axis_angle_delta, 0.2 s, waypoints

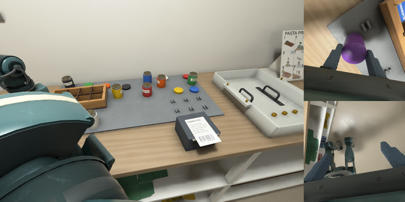R 391 -282 399, 0 0 -100, 0 -100 0, 110. L 62 605 78, 0 0 -100, 98 19 0, 51. Base. Head 45 39. Camera 90 58 452, 55 55 -63, 70 -71 0

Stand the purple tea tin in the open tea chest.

right position: 0.0 0.2 0.1; rotation: -0.98 0.12 0.18 0.2
left position: 0.0 0.0 -0.9; rotation: -0.96 -0.05 -0.27 0.4; gripper: 4.0
base: 0.0 0.0 0.0
